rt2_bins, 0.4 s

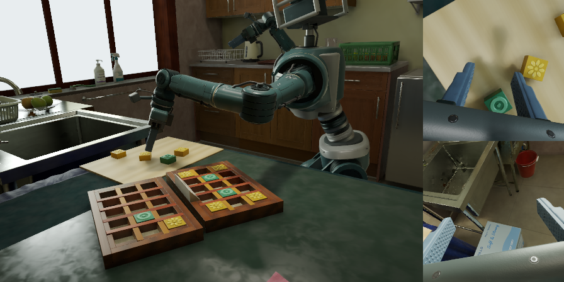R 401 -318 351, 84 16 -51, 12 -99 -11, 110. L 480 462 81, 33 15 -93, 43 -90 0, 50. Base. Camera -9 1340 391, 30 -91 -30, -95 -30 -4

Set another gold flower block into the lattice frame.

0 128 128 128 128 128 128 0 156 85 121 129 129 119 139 128 128 128
